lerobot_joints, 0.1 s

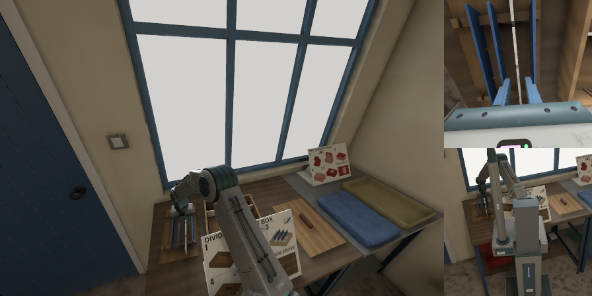R joints -25 54 15 85 -17 44 36, 548 334 889, 0 0 -100, 17 -98 0, 27. Torso joints 592. Base. Camera 15 147 1632, 88 -3 -47, -3 -100 0
{"j1.pos": -25.0, "j2.pos": 53.5, "j3.pos": 14.6, "j4.pos": 84.5, "j5.pos": -17.3, "j6.pos": 44.0, "j7.pos": 36.4, "grip.pos": 25, "t1.pos": 591.9, "forward.pos": 0.0, "left.pos": 0.0, "turn_left.pos": 0.0}

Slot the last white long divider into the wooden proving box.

{"j1.pos": -25.1, "j2.pos": 55.1, "j3.pos": 14.2, "j4.pos": 84.1, "j5.pos": -17.6, "j6.pos": 42.9, "j7.pos": 36.3, "grip.pos": 25, "t1.pos": 591.9, "forward.pos": -0.3, "left.pos": 0.0, "turn_left.pos": 0.0}
